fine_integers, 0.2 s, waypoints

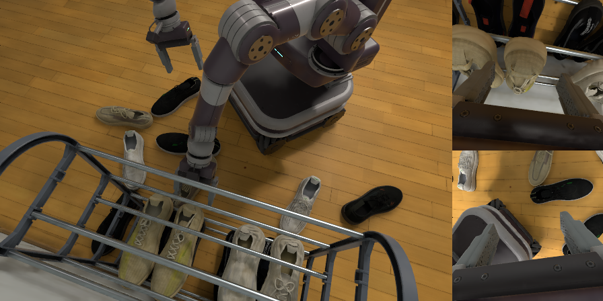R 421 -35 455, -6 36 -93, 81 -53 -25, 94. L 560 309 300, 41 44 -80, -72 69 2, 94. Camera 574 552 1063, -20 -40 -90, -89 45 0
42086,-3485,45538,-24760,-12798,-1611,9400,55996,30907,29986,-9924,23294,3512,9400

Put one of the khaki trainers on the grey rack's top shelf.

42082,-3491,45530,-24756,-12801,-1614,9400,57863,32283,27466,-9904,23266,3476,9400
